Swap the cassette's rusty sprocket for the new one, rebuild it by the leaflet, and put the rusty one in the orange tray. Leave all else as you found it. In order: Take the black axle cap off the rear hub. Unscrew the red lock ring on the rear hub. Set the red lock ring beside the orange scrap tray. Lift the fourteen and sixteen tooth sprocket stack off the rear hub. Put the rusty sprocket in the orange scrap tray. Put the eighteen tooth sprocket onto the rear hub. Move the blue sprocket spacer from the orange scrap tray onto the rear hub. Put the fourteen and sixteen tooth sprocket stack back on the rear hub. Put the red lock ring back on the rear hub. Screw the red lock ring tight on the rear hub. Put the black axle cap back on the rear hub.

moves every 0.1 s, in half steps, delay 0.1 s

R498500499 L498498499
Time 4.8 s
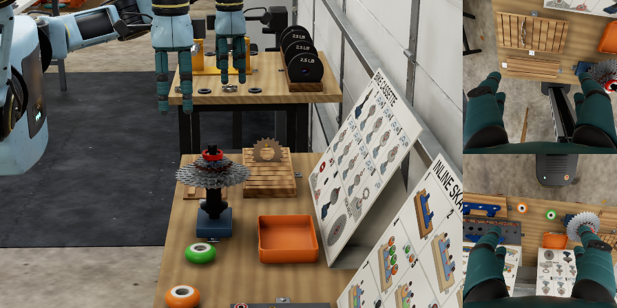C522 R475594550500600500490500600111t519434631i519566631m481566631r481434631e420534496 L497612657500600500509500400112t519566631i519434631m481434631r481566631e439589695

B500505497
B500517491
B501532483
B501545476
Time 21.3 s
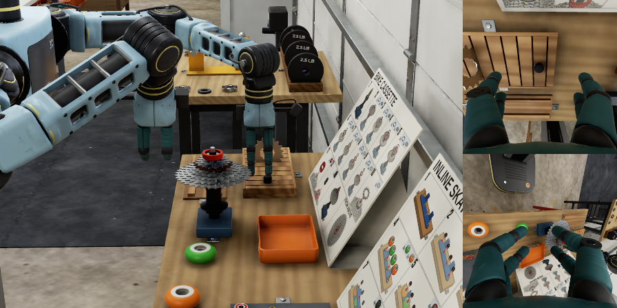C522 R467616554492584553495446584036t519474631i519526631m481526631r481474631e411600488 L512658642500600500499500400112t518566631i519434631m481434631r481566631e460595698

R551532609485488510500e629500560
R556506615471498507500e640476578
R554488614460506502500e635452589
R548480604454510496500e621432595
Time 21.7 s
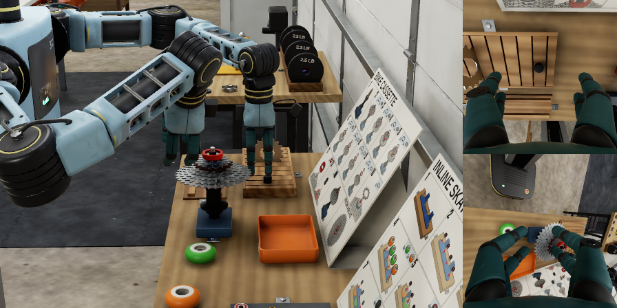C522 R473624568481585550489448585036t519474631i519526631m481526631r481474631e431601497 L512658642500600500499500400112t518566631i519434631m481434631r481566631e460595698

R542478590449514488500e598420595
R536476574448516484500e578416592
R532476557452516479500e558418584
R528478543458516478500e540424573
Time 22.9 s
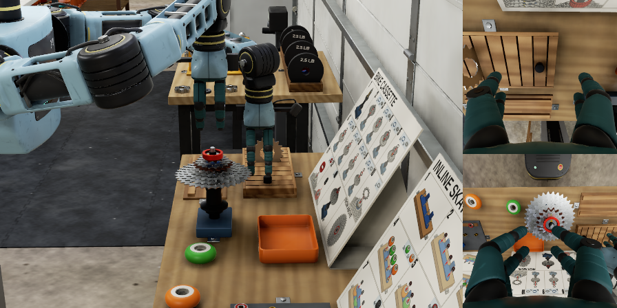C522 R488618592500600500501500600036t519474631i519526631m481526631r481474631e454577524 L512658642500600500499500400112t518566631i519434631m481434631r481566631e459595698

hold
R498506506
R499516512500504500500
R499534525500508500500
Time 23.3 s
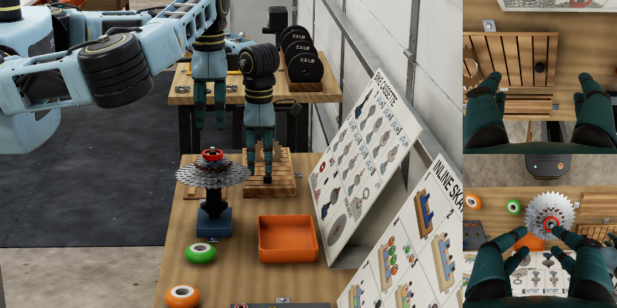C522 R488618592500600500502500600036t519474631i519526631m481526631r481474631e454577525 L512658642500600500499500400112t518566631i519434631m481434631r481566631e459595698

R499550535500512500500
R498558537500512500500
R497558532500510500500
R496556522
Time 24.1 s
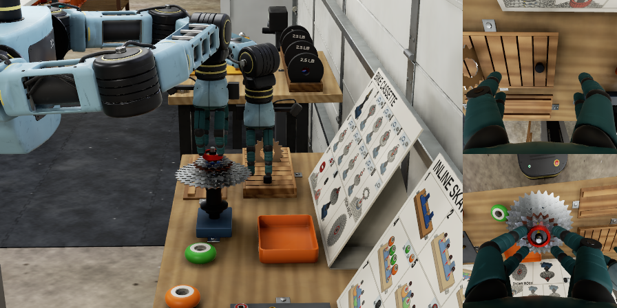C522 R488634600500600500509501600036t519474631i519526631m481526631r481474631e458583530 L512658642500600500499500400112t518566631i519434631m481434631r481566631e459595698

R498510499
hold
Rt500506500i500494500m500494500r500506500
R498498499500502500500t500510500
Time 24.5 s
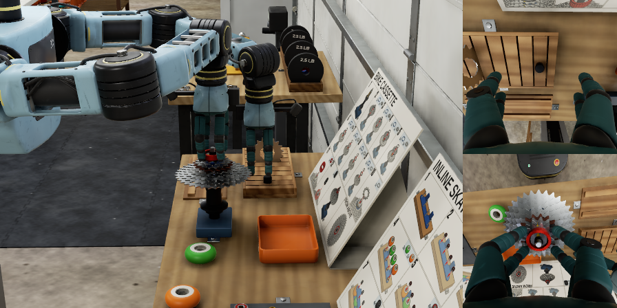C522 R488636600500600500509500600036t519474631i519526631m481526631r481474631e458584530 L512658642500600500499500400112t518566631i519434631m481434631r481566631e459595698

Rt500505500
Rt500502500i500494500m500494500r500506500
Rt500503499i500496499m500496499r500505499
R498500501t500508497i500490496m500490496r500511496
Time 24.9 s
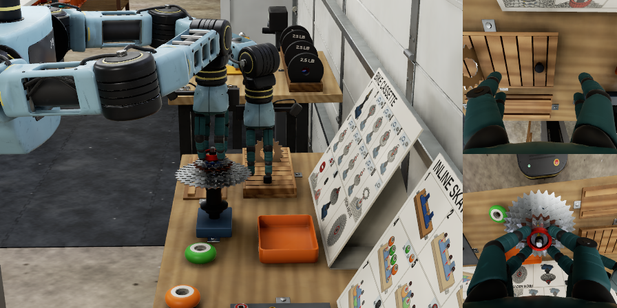C522 R488636599500600500510500599023t519479631i519519631m481519631r481480632e458584530 L512658642500600500499500400112t518566631i519434631m481434631r481566631e459595698

Rt500510497i500487495m500488495r500513495
hold
Ri500490497
Rt500509497i500488496m500488496r500514495
Rt500510496i500486495m500486495r500516494
Rt500512496i500484494m500484494r500517493
Ri500485494
R498498501501496498500t499511496r500517493 Lt500488500i500512500m500512500r500488500
R498498501501488498500
R498498501500462500500 Lt500488500i500512500
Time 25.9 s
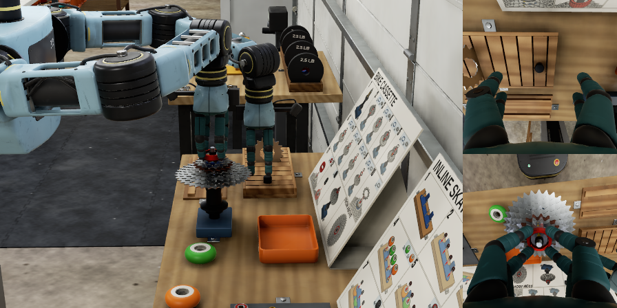C522 R488636599500600500509500600017t519483630i519516630m481516630r481482630e458584530 L512658642500600500499500400112t518564631i519436631m481436632r481564632e459595698

R498500501500426500500 Lt500489500i500511500m500510499r500490499
R498500501500388500500 Lt500488497i500511498m500510499r500490499
R498506501500360500500t499506499i500490496m500490496r500512496 Lt500488493i500511494m500511497r500489497
R498506501500346500500t499506498i500488495m500490495r500513495 Lt500486486i500512488m500511490r500489490
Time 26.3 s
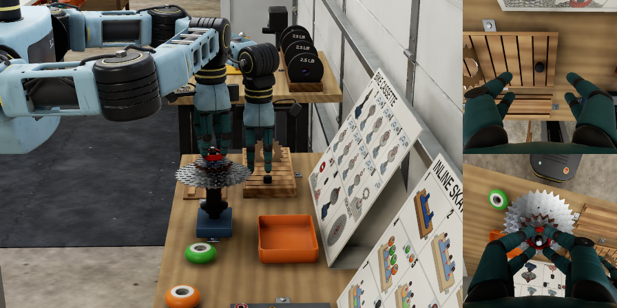C522 R488635600500600500469500595010t520486629i519513629m481512629r481486629e458584529 L512658642500600500499500400076t518545630i519453631m481452631r481548631e459595698

R498506499500340500500 L498500499t500494491i500507491m500513486r500487486
R500506500500338500500 Lt500495493i500506492m500506491r500494491
R499506502500336500500 Lt500498497i500505494m500505493r500495493
R499506502500336500500 Lt500498499i500503499m500501501r500499501
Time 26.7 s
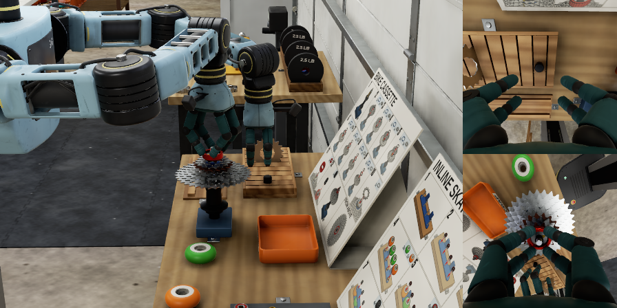C522 R488635599500600500407500537010t520486629i519513629m481512629r481486629e458586529 L512658642500600500499500400056t518535619i519463620m481464620r481536620e460595698

R499506502500336500500 Lt500496498i500507498m500506499r500494499
R499506502500338500500 Lt500499500i500501500m500502500r500498500
R499506502500338500500 Lt500497499i500505499m500505498r500495498
R499506502500338500500e500502500 Lt500501500i500497500m500497499r500503499
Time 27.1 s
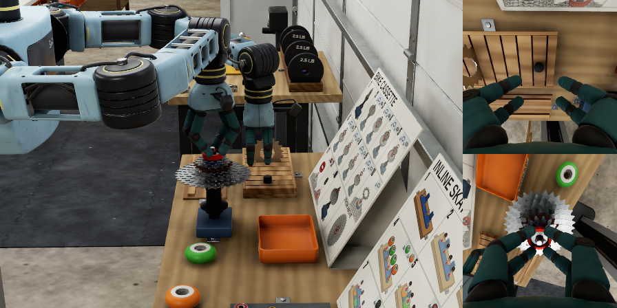C522 R488635599500600500413500450010t520487629i519513629m481512629r481486629e458587529 L512658642500600500499500400048t518532617i519468618m481467619r481533619e460595697

R499506504500338500500 Lt500499499i500501499m500500499r500500499
R499506504500336500500 Lt500502499i500498498m500498498r500502498
R499506504500336500500 Lt500501500
R499506504500336500500
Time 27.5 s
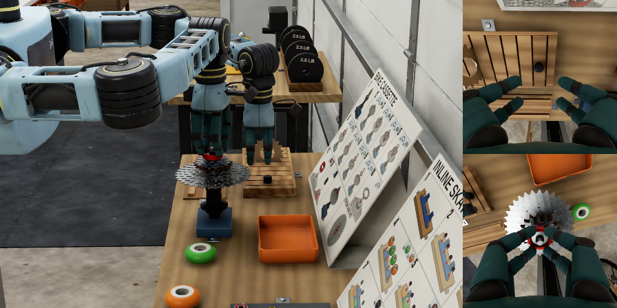C522 R488635599500600500485500401010t520487629i519514629m481513629r481487629e458587530 L512658642500600500499500400049t518532616i519468617m481467618r481533617e460595697

R499506504502338501500 Li500499500
R499506504502338501500
R499506504501338502500
R499506504500338500500
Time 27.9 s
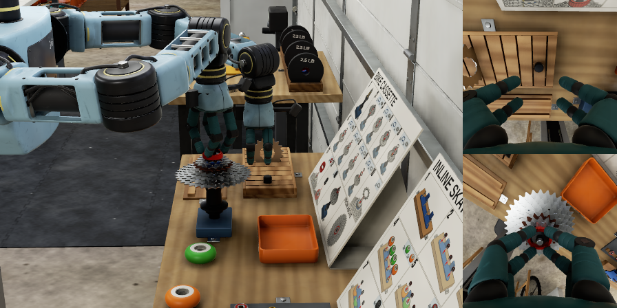C522 R488635599500600500568500426010t520487629i519514629m481513629r481487629e458588530 L512658642500600500499500400051t518533617i519466617m481467617r481533617e460595697

R499506504500338500500
R499506504500336500500
R499506504499336502500
R499506504499336502500
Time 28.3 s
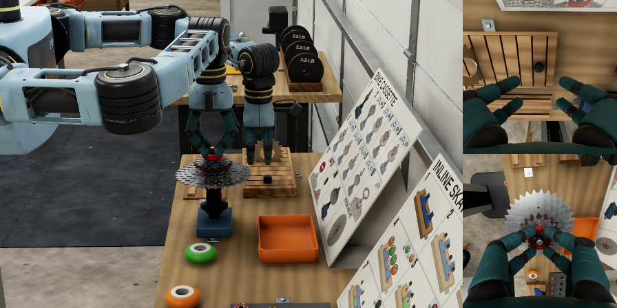C522 R488635599501600500600499507010t520487629i519514629m481513629r481487629e458589530 L512658642500600500499500400051t518533617i519466617m481467617r481533617e460595698

R499506504499338502500
R497506503500364500500
R497506503500412500500
hold
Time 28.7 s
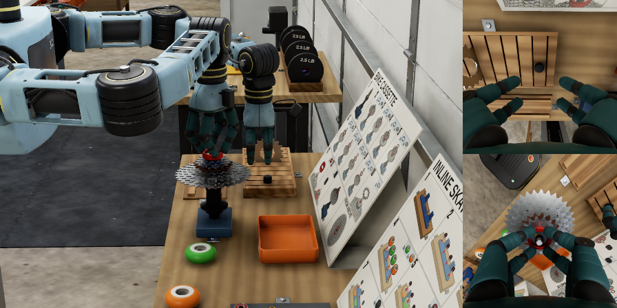C522 R488635599500600500562500579010t520487629i519513629m481512629r481486629e458590530 L512658642500600500499500400051t518533617i519466617m481467617r481533617e460595698

hold
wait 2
Rt499506498m500489495
R497506503500504500500t499502499i500493497m500494497r500507497
Rt499494502i500504501m500505501r500496501
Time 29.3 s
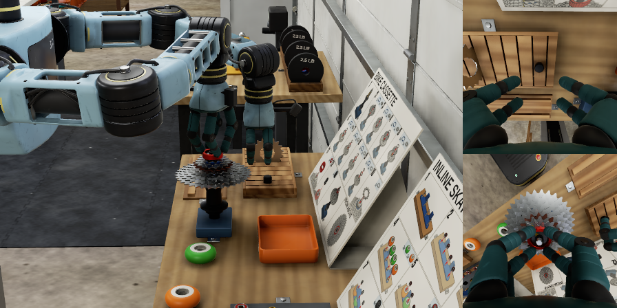C522 R488635599500600500553500585010t520487629i519513629m481512629r481486629e458590530 L512658642500600500499500400051t518533617i519466617m481467617r481533617e460595698

R497506503500506500500t499488502i500512502m500513502r500489502
R496506501500506500500t499487502i500514502m500515502r500488502
R496506501500508500500t499489501i500514502m500513502r500487502
Rt500495501i500506501m500506501r500490501
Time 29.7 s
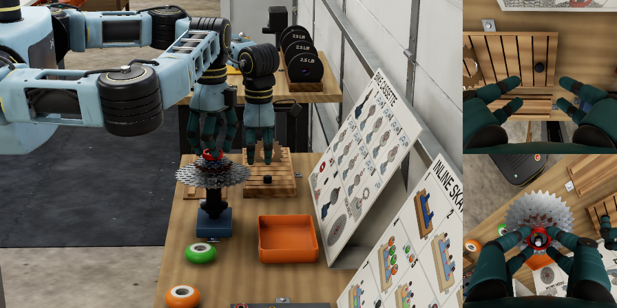C522 R488635600500600500555500584027t519477631i519521630m481521630r481479630e458590530 L512658642500600500499500400051t518533617i519466617m481467617r481533617e459595698

R498500499500514500500t500500501m500502501r500496501
R498498499500552500500t500501500i500499500r500501500e499492498
R498498499500598500500t500502500m500499500
R498498499500636500500
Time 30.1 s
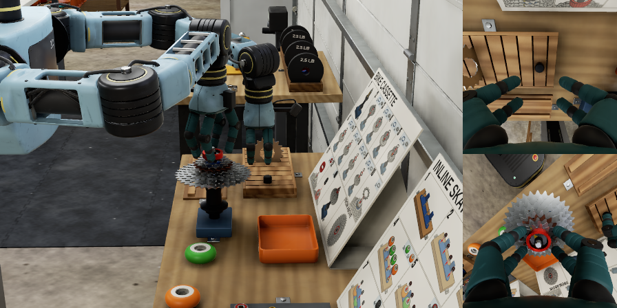C522 R488636600500600500562500578037t518473632i519527631m481527631r481472631e458590530 L512658642500600500499500400051t518533617i519466617m481467617r481533617e459595698

R498500499500652500500
R498500499501656498500
R498500499501656498500
R496498499501658498500
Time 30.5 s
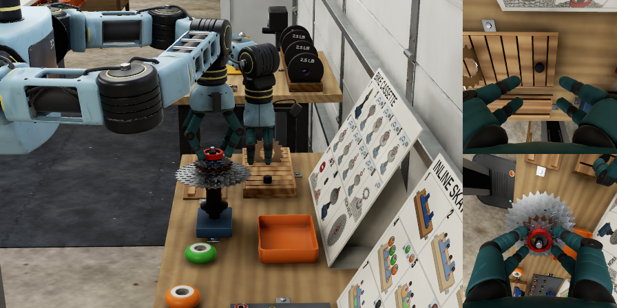C522 R488636600500600500599500512036t518474631i519526631m481526631r481474631e458589530 L512658642500600500499500400051t518533617i519466617m481467617r481533617e459595698

R496498499500658500500
R498498499500658500500
R498500499500658500500
R498500499500656500500e499492498
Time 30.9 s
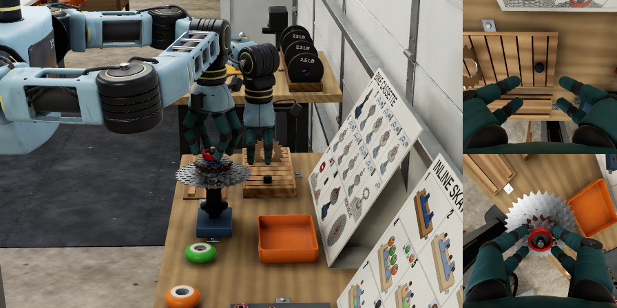C522 R488636600500600500572500431036t518474631i519526631m481526631r481474631e458589530 L512658642500600500499500400051t518533617i519466617m481467617r481533617e459595698

R498500499500656500500
R498500499500656500500
R498498499500658500500
R496498499498658499500
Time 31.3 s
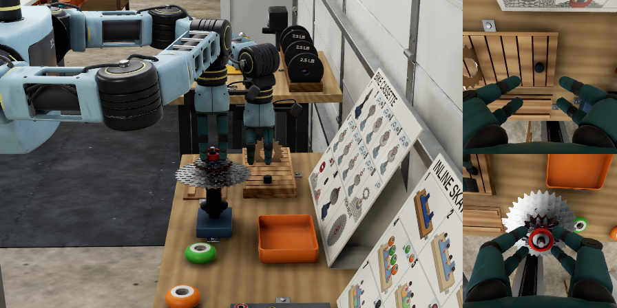C522 R488636600500600500494500400036t518474631i519526631m481526631r481474631e458588530 L512658642500600500499500400051t518533617i519466617m481467617r481533617e459595698

R496498499498658499500
R496500501498658499500
R498500501500658500500
R498500501500658500500
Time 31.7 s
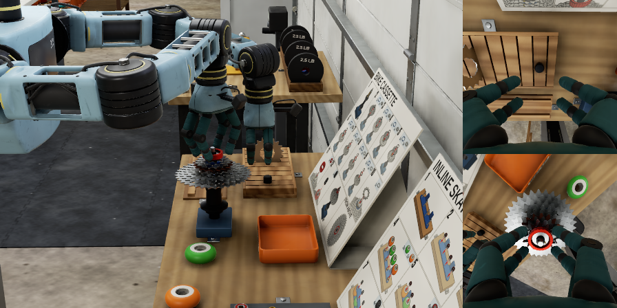C522 R488636599500600500419500441036t518474631i519526631m481526631r481474631e458587529 L512658642500600500499500400051t518533617i519466617m481467617r481533617e459595698

R498500499500658500500
R498500499500658500500e499488502
R498500499500658500500
R498498499500656500500
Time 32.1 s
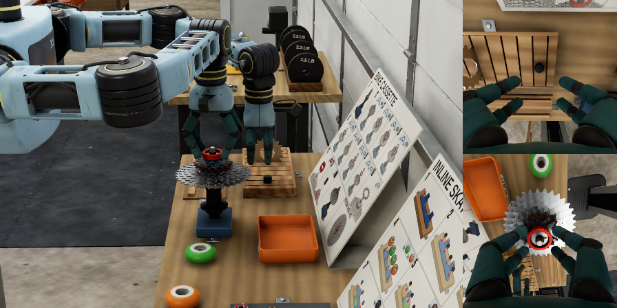C522 R488636600500600500401500514036t518474631i519526631m481526631r481474631e458586529 L512658642500600500499500400051t518533617i519466617m481467617r481533617e459595698

R498498499500650500500t500506500i500494500m500494500r500506500
R498498499500614500500i500490500m500490500r500510500
R498498499500572500500t500506500i500495500m500495500r500505500
R498498499500534500500t500500499i500495500m500495500r500505500
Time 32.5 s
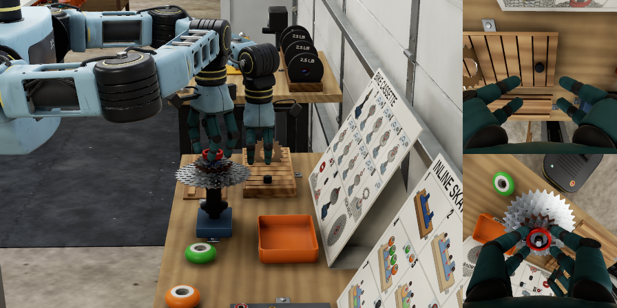C522 R488636600500600500452500588028t518478632i519522631m481522631r481478631e458585529 L512658642500600500499500400051t518533617i519466617m481467617r481533617e459595698

Rt500503499i500498499m500498499r500503499
Rt500507497i500492497m500492497r500508497
Rt500510497i500488496m500489496r500512496
Rt500507498i500491497m500492497r500509497
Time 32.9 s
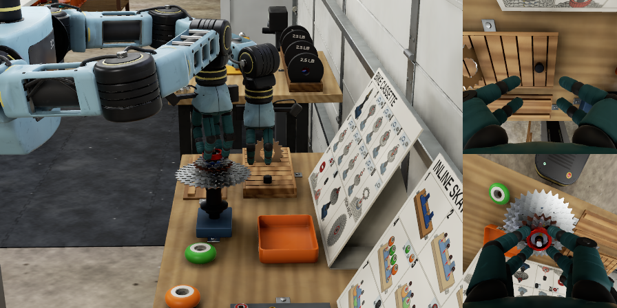C522 R488636599500600500465500594022t519480631i519518631m481517630r481482631e458585529 L512658642500600500499500400051t518533617i519466617m481467617r481533617e459595698

Rm500493498
R498498501500474500500
R498498501500426500500
R498498501500380500500
R498498501500352500500
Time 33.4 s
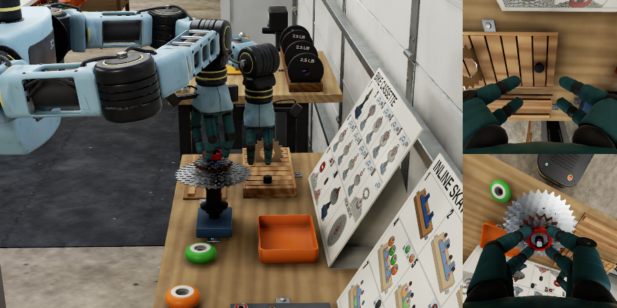C522 R488636599500600500454500589021t519481630i519518630m481516630r481482630e458585529 L512658642500600500499500400051t518533617i519466617m481467617r481533617e459595698

R498498501500342500500t500507498i500489496m500491497r500510496
R498500501500340500500t500508498i500487496m500490497r500512496
R498498501500338500500i500486495m500489496
R498498501500338500500r500512496
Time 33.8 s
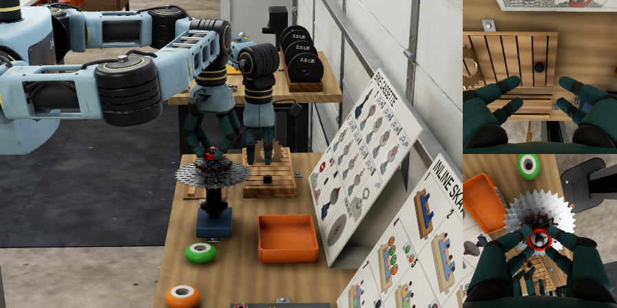C522 R488636599500600500403500525020t519482630i519518630m481516630r481483630e458586530 L512658642500600500499500400051t518533617i519466617m481467617r481533617e459595698

R498498501501338498500
R499500502501340498500i500487495
R499500502500340500500
R499500502500338500500
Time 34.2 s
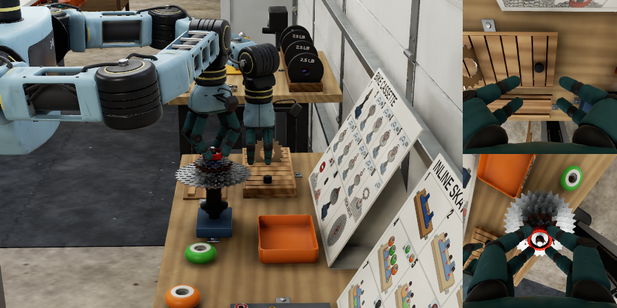C522 R488636599500600500414500449020t519482630i519518631m481516630r481484630e458588530 L512658642500600500499500400051t518533617i519466617m481467617r481533617e459595698

R499498502500338500500e500500500
R499498502502338501500
R499498502502338501500t499506498i501485495
R499500502500338500500
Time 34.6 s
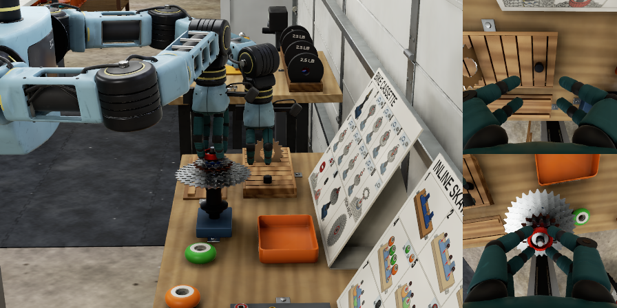C522 R488636599500600500497500400019t519483630i519519631m481517630r481484630e458588530 L512658642500600500499500400051t518533617i519466617m481467617r481533617e460595698

R499500502500338500500
R499500504500340500500
R499500504502340501500
R499500504502338501500
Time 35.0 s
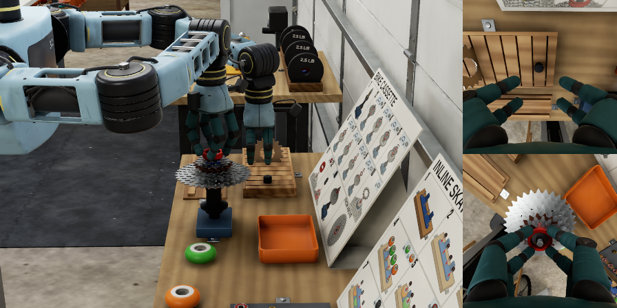C522 R488636599500600499576500435019t519483630i519518631m481517630r481484630e458589530 L512658642500600500499500400051t518533617i519466617m481467617r481533617e460595698

R499500504502338501500
R499500504500338500500
R498500506500338500500
R496500505500338500500
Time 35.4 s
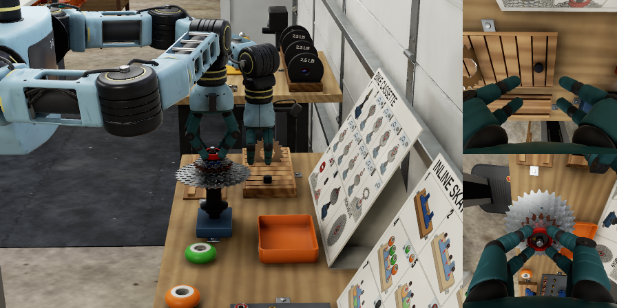C522 R488636599500600500598500519019t519482630i519518631m481516630r481484630e458590529 L512658642500600500499500400051t518533617i519466617m481467617r481533617e460595698

R496500505500366500500
R497500503500414500500
R497500503500458500500
hold
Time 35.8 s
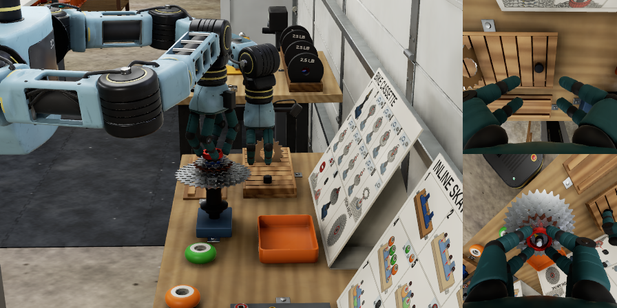C522 R488636599500600500562500579019t519482630i519517630m481516630r481483630e458590530 L512658642500600500499500400051t518533617i519466617m481467617r481533617e459595698

hold
hold
R495500503500504500500t499506498i501490496m501492497r501509497
Rt500502499i500497499m500497499r500503499
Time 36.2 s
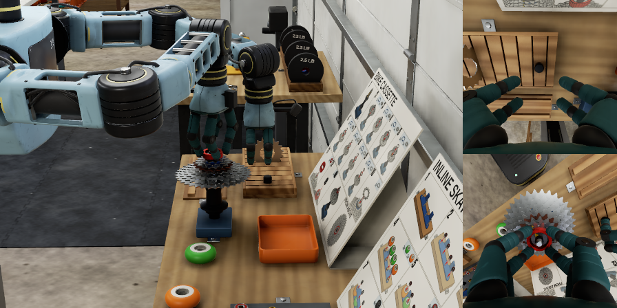C522 R488636599500600500552500585019t519482630i519517630m481516630r481483630e458590530 L512658642500600500499500400051t518533617i519466617m481467617r481533617e459595698

R495500503500506500500t500499500i500501500m500501500r500499500
R495498503500514500500t500497500i500503500m500503500r500497500
R495498503500554500500t500495500i500505500m500505500r500495500e501490504
R496500501500600500500t500493500i500508500m500509500r500493500
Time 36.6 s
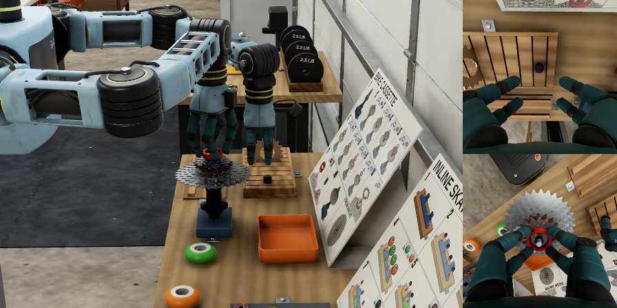C522 R488636599500600500553500584022t519480631i519518631m481517630r481481631e458590530 L512658642500600500499500400051t518533617i519466617m481467617r481533617e459595698

R498500501500638500500t500496500m500509500r500493500
R498498499500654500500i500504500m500506501
R498498499500658500500m500502501r500498500
R498500499500658500500r500501500
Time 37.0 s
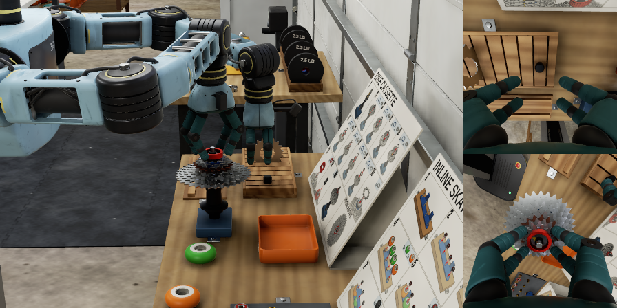C522 R488636600500600500589500546035t519474631i519525631m481525630r481474631e458589530 L512658642500600500499500400051t518533617i519466617m481467617r481533617e459596698

R498500499500658500500r500501500
R498500499500658500500
R498500499501658498500
R498500499501658498500
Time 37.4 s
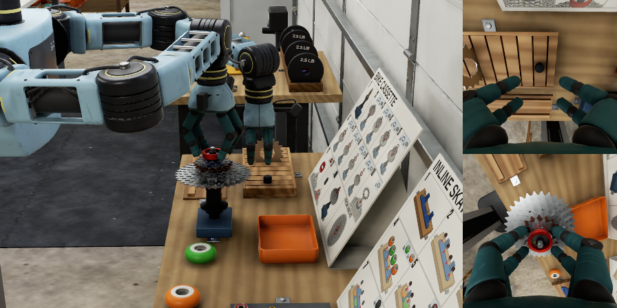C522 R488636600500600500592500461035t519474631i519526631m481526631r481474631e458589530 L512658642500600500499500400051t518533617i519466617m481467617r481533617e459596698

R496498499501658498500
R496498499500660500500
R496498499500660500500
R498500499500658500500
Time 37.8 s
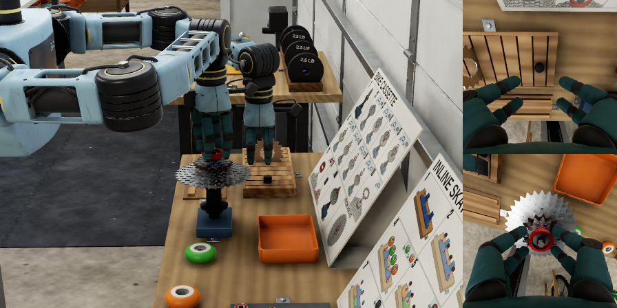C522 R488636600500600500518500402035t519474631i519526631m481526631r481474631e458588529 L512658642500600500499500400051t518533617i519466617m481467617r481533617e459596698

R498500499500658500500
R498500499500658500500
R498498499500658500500
R498498499500658500500e500488500
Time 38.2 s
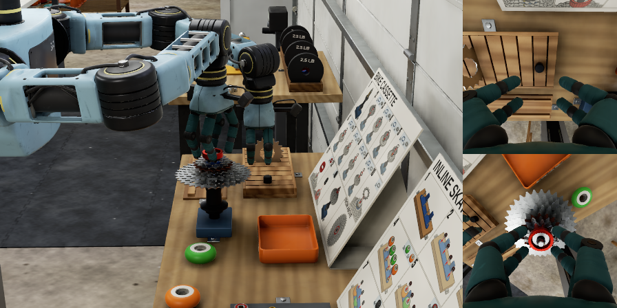C522 R488636600500600500435500424035t519474631i519526631m481526631r481474631e458588529 L512658642500600500499500400051t518533617i519466617m481467617r481533617e459596698

R498498499500658500500
R498500501500660500500
R498500501500660500500
R498498499500658500500
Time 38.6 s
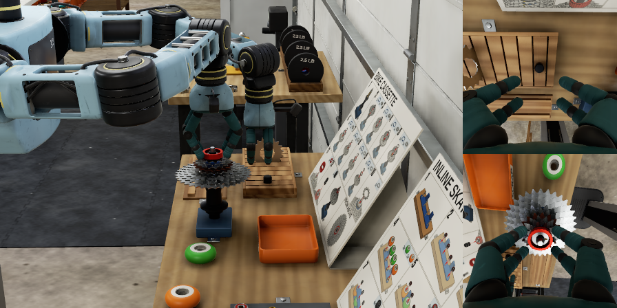C522 R488636600500600500400500490035t519474631i519526631m481526631r481474631e458586529 L512658642500600500499500400051t518533617i519466617m481467617r481533617e460595698

R498498499500658500500
R498498499500652500500t500505500i500495500m500495500r500505500
R498500499500616500500t500510500i500490500r500510500
R498500499500572500500m500495500
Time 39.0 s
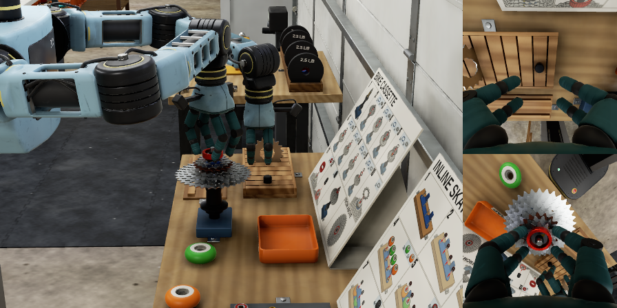C522 R488636600501600500437500578034t519475631i519525631m481525631r481474631e458585529 L512658642500600500499500400051t518533617i519466617m481467617r481533617e459595698

R496500499500534500500t500499500i500496500m500495500r500504500
Ri500501500m500495500r500499500
Rt499503499i500497499m500498499r500502499
Rt499508499i500492498m500494498r500508498
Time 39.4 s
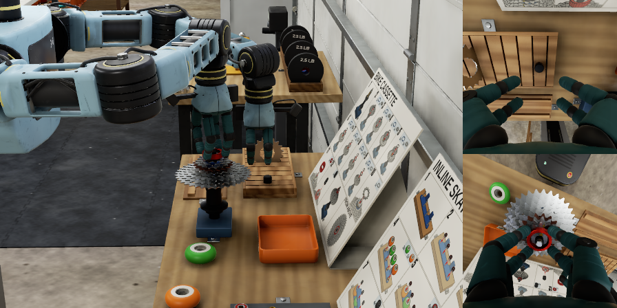C522 R488636599500600500465500594024t519479631i519519631m481520631r481481631e458585529 L512658642500600500499500400051t518533617i519466617m481467617r481533617e459595698

Rt500507499i500492498r500508498
Rt500507498i500491497m500494498r500509497
R498498501500472500500t500507498i500489497m500492497r500510497
R498498501500426500500
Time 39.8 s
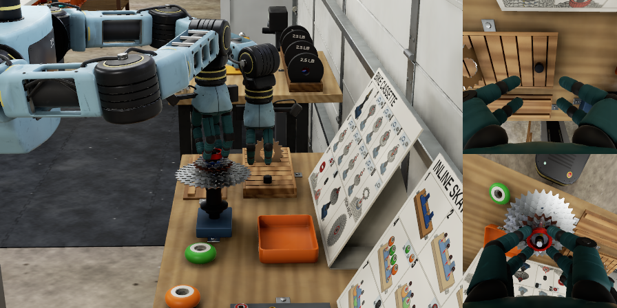C522 R488636599500600500465500594021t519481631i519518631m481518630r481482631e458585529 L512658642500600500499500400051t518533617i519466617m481467617r481533617e459595698

R498498501500380500500t500507498i500489496m500492497r500511496
R498498501500354500500t500508498i500488496m500491497r500512496
R498498501500342500500t500509497i500486495m500489496r500514495
R498498501500340500500i500485494
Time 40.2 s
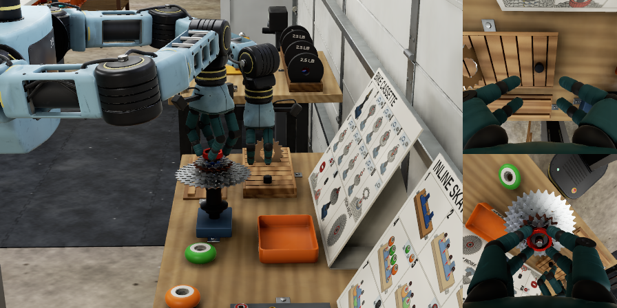C522 R488636599500600500423500564020t519482631i519518631m481517630r481483630e458586529 L512658642500600500499500400051t518533617i519466617m481467617r481533617e459595698

R498498501500338500500m500489496
R498498501500338500500i500486495
R499498502500338500500
R499498502500338500500e501498504
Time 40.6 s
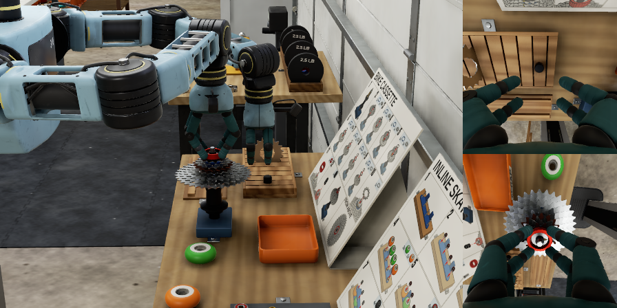C522 R488636599500600500400500492019t520482630i519518631m481516630r481483630e458587529 L512658642500600500499500400051t518533617i519466617m481467617r481533617e459595698

R499498502500338500500
R499498502500340500500
R499498502500340500500
R499498502502340501500
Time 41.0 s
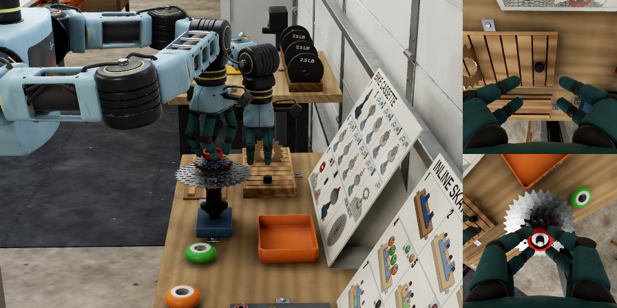C522 R488636599500600500444500417019t520483630i519518631m481517630r481484630e458587530 L512658642500600500499500400051t518533617i519466617m481467617r481533617e459596698

R499498502502338501500
R499498502502338501500
R499498502501338498500
R499498502501338498500
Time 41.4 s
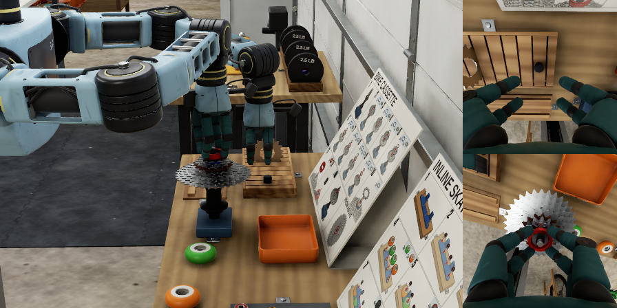C522 R488636599499600500540500408019t520483630i519518631m481517630r481484630e458589530 L512658642500600500499500400051t518533617i519466617m481467617r481533617e459596698

R499498504500338500500t499507498i500484494
R499498504500338500500
R499498504500338500500e500498500
R499498504502338501500
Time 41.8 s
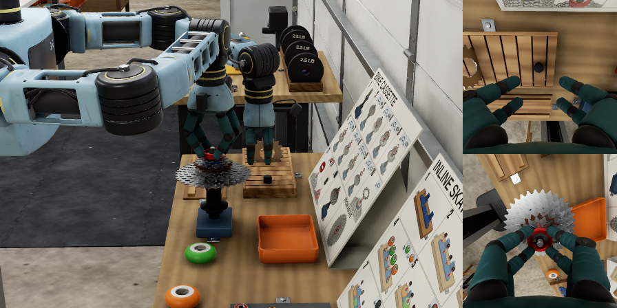C522 R488636599500600500597500474018t519483630i519518631m481517630r481484630e458589530 L512658642500600500499500400051t518533617i519466617m481467617r481533617e460596698

R499498504500340500500
R499498504500340500500
R497498503500366500500
R497498503500412500500
